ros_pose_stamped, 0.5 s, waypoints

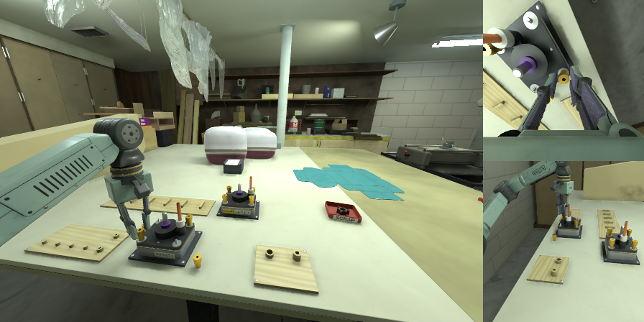R 681 82 91, 0 0 -100, -49 87 0, 23. Base. Camera 243 -35 378, 89 -36 -28, -37 -93 0
pose: {position: {x: 0.6812, y: 0.0824, z: 0.0909}, orientation: {x: 0.254, y: -0.967, z: 0.000, w: 0.000}}
gripper: {position: 0.0229}
base: {forward: 0.0000, left: 0.0000, turn_left: 0.000}

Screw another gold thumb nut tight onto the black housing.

pose: {position: {x: 0.6816, y: 0.0823, z: 0.1027}, orientation: {x: 0.256, y: -0.967, z: 0.000, w: -0.001}}
base: {forward: -0.0001, left: -0.0001, turn_left: 0.000}
